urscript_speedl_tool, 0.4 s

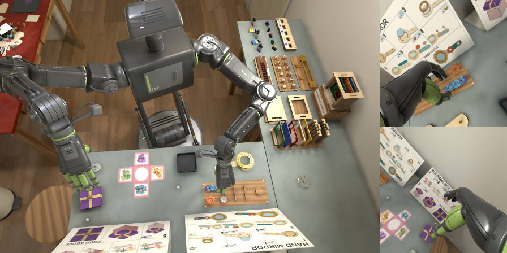R -293 719 204, 0 100 1, 33 1 -94, 96, tips 15 -12 123, 21 106 124, 4 106 125, -13 107 122, -28 104 102. L 138 1067 232, 0 100 1, -9 0 100, 37, tips 15 -21 124, 23 -73 125, 6 -73 125, -10 -40 66, -21 -39 60. Base. Camera 1940, 1 90 43, 100 -1 0

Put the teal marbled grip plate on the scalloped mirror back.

speedl(in_tool([0.001, 0.000, 0.000, 0.00, 0.00, 0.00]), a=5) # right
rq_move(0) # right
set_thumb([0.000, 0.000, 0.000]) # right
set_index([0.000, 0.000, 0.000]) # right
set_middle([0.000, 0.000, 0.000]) # right
set_ring([0.000, 0.000, 0.000]) # right
set_little([0.000, 0.000, 0.000]) # right
speedl(in_tool([0.016, -0.011, 0.058, -0.01, 0.00, 0.03]), a=5) # left
rq_move(156) # left
set_thumb([0.000, 0.000, 0.000]) # left
set_index([0.000, 0.000, 0.000]) # left
set_middle([0.000, 0.000, 0.000]) # left
set_ring([0.000, 0.000, 0.000]) # left
set_little([0.000, 0.000, 0.000]) # left
set_base([0.000, 0.000, 0.000])
